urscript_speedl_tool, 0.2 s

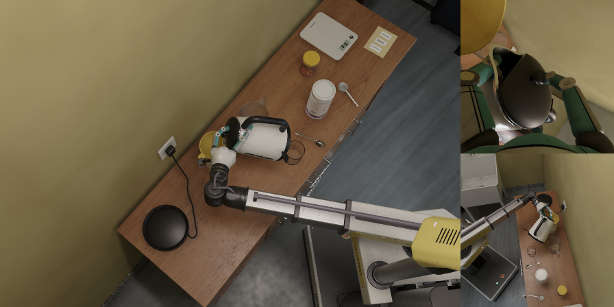R -29 1415 589, 17 21 96, 3 -98 20, 92, tips 0 -70 145, 5 6 145, -72 42 146. Camera 1721, -2 94 34, 100 2 0

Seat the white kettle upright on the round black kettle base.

speedl(in_tool([0.007, -0.003, 0.007, 0.01, 0.00, -0.06]), a=5)
rq_move(116)
set_thumb([0.000, 0.000, 0.000])
set_index([0.000, 0.000, 0.000])
set_middle([0.000, 0.000, 0.000])
